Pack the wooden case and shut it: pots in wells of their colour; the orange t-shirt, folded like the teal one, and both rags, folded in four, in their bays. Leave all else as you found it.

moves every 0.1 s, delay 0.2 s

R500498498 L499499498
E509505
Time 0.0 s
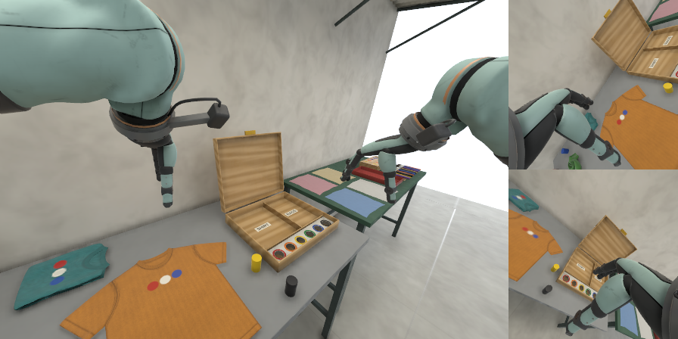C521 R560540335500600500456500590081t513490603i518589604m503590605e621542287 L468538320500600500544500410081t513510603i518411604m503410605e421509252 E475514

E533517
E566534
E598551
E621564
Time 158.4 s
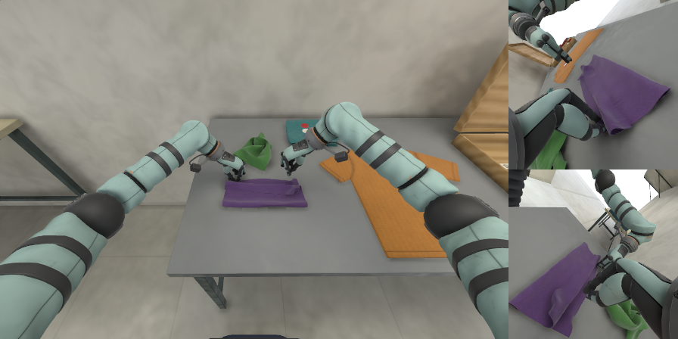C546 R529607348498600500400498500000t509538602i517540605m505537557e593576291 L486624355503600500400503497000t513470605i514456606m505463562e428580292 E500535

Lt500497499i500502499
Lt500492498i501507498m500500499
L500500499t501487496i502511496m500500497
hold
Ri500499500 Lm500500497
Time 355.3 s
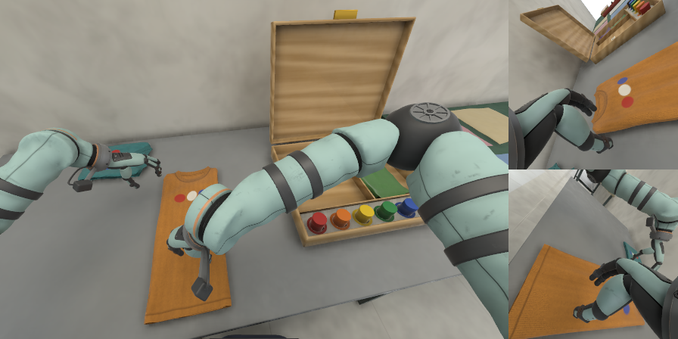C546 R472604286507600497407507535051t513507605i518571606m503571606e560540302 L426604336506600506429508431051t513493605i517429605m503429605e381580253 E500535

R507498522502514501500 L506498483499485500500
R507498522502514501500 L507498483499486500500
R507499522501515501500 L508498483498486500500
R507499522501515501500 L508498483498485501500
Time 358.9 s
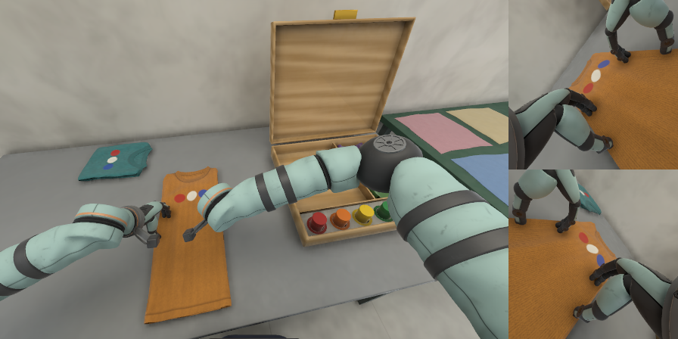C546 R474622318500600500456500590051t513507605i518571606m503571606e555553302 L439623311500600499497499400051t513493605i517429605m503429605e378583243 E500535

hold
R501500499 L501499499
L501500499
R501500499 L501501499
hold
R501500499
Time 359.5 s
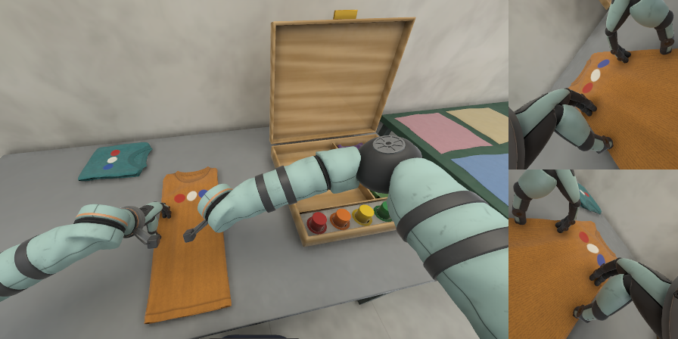C546 R474623318500600500456500590051t513507605i518571606m503571606e555553302 L439623311500600499497499400051t512492605i517429605m503429605e378583243 E500535

L500500499
R500500499m501501500
R500501499 L501499499
hold
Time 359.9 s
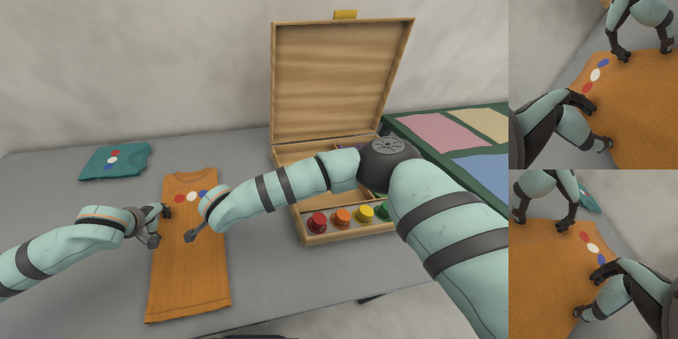C546 R474624318500600500456500590051t513508605i518571606m503571606e555554302 L439624311500600499497499400051t512492605i517429605m504429605e378584243 E500535

L501500499i501499500
Rm500501500
hold
Ri499500499
Rt499500500 Lt501500500
hold
Rt500504500i500496500m500496500 Lt500496500i500504500m500504500
R501500499t500505500i500494500m500495500 L501500499t500495500i500505500m500505500
R501501499 Li500505500
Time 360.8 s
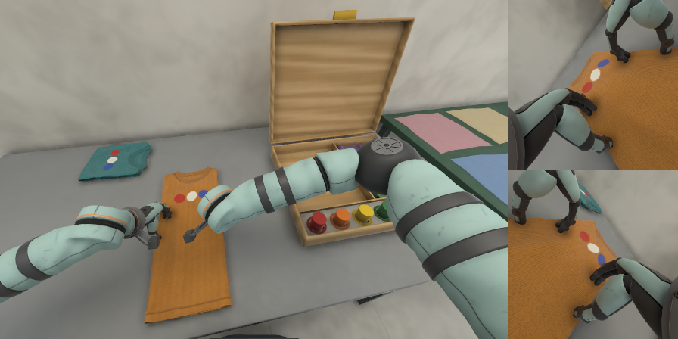C546 R474624319500600500456500590051t512507605i517571605m504571605e555554302 L439624311500600500497500400051t513492604i518429605m504429605e378584243 E500535

Rt500504500i500495500m500495500 Lt500495500i500505500m500505500
Rt500504500i500495500m500495500 L501501499t500496500i500505500m500505500
Rt500504500 Lt500496500i500505500
Rt500504500i500496500m500496500 Lt500496500i500505500m500505500
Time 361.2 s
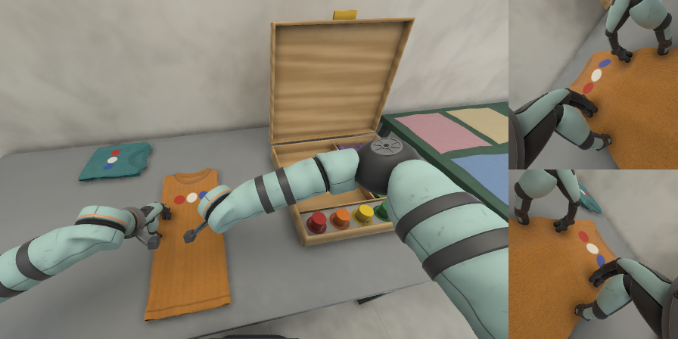C546 R474624319500600500456500590042t513511605i517566605m503566605e555554302 L439624311500600500497500400041t513488605i518434605m504434605e378584243 E500535

Rt500505500i500496500m500496500 Lt500496500i500505500m500504500
Ri500496501m500496501 Lt500496500i500505500m500504500
Rt500505500i500496501m500496501 Lt500495500i500505500m500504500
R501502499t500505500i500495500m500496500 Lt500495500i500505500m500504501
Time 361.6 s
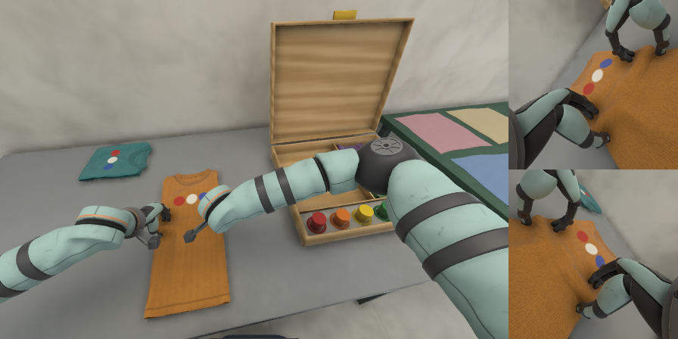C546 R474624319500600500456500590036t513514605i518562605m503562605e555554302 L439624311500600500497500400034t513485605i518438605m504438605e378584243 E500535

R501502499t500505500i500493500m500495500 Lt500495500i500505500m500504501
R501501499t500505500i500493500m500495500 Lt500495500i500505500m500504500
Rt500506500i500494500m500495500 L500500500t500494500i500505500m500505500
Rt500506500i500493500m500495500 Lt500494500i500505500m500505500
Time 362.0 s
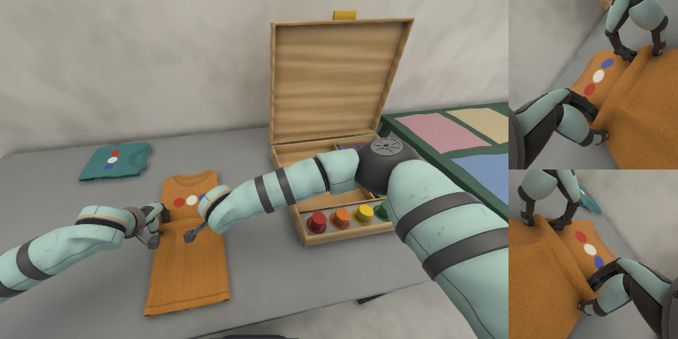C546 R474624319500600500456500590026t512518605i518557606m503556605e555554302 L439624311500600500497500400024t513481605i518444605m504443605e378584243 E500535

Rt500506499i500492499m500495500 L501501499t500494500i500506500m500505500
Rt500506499i500492499m500495500 Lt500494500i500506500m500505500
Rt500506500i500492499m500495500 Lt500494500i500506500m500505500
Ri500494500m500495500 Lt500493500i500507500m500505500
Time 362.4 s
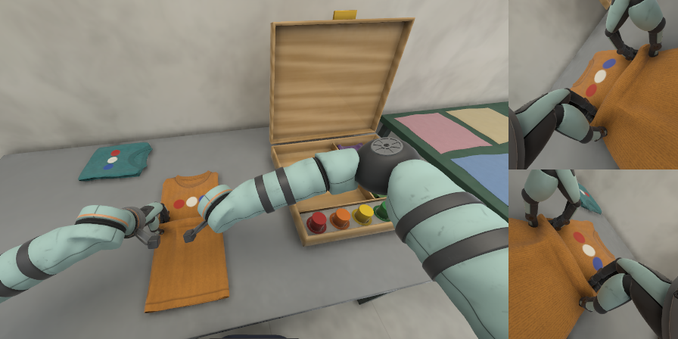C546 R474624319500600500456500590014t513524605i518550606m503550605e555554302 L439624311500600500497500400014t513475605i518449606m504448605e378584243 E500535

Rt500505500i500494499m500495500 Lt500492499i499507499m500506499
Rt500507499i500493498m500495500 L500501499t500491499i499508498m500506499
Rt500503499i500493498m500494500 Lt500496498i500508497m500506499
Ri499498499m500494499 Li500503499m500506499
